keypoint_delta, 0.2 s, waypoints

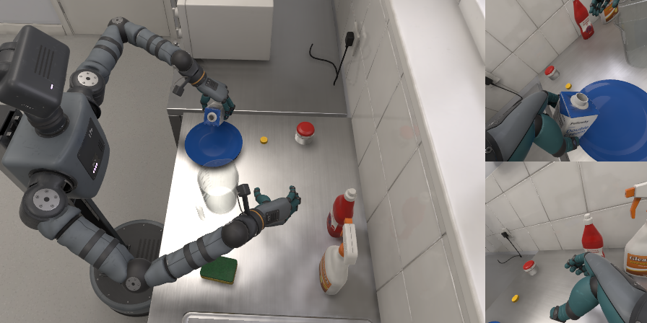R 84 914 493, 1 58 82, 100 0 -1, 81, tips 15 -1 124, 21 95 126, 4 95 126, -12 95 122, -27 96 106. L -93 975 827, -1 100 -3, -98 0 22, 48, tips 16 -14 124, 24 -77 125, 6 -77 125, -10 -43 56, -22 -42 51. Camera 1059, -1 84 54, 100 1 0

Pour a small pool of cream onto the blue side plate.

R500500500504500500495500500t500500500m500500500r500500500l500500500 L500499500514500497485500504t502459487i498521495m499520494r500500500l500500500
